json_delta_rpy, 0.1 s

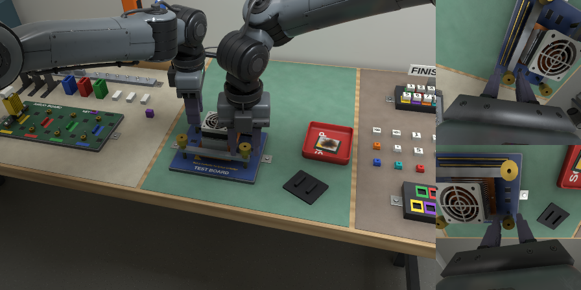R 233 -66 68, 1 0 -100, 20 -98 0, 35. L 321 70 68, 0 0 -100, -98 -19 0, 35. Base. Camera -335 -205 608, 70 24 -67, 28 -96 -6

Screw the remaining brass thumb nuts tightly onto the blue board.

{"right": {"rotation": {"roll": -0.1, "pitch": -0.1, "yaw": 12.1}}, "left": {"position": {"x": -0.1, "y": -0.3, "z": 0.2}, "rotation": {"roll": -0.1, "pitch": 0.1, "yaw": 11.9}}}
